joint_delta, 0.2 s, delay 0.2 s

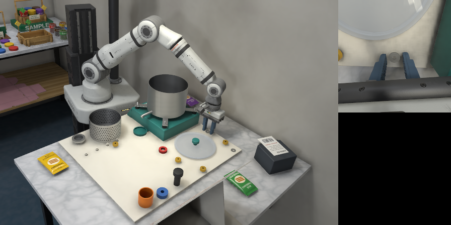R joints -35 42 84 0 54 -75, 567 354 24, 0 0 -100, -94 -34 0, 30. Torso joints 392. Base. Camera 1457 -464 872, -70 46 -55, 50 86 9

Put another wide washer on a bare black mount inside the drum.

R499493502500505506486
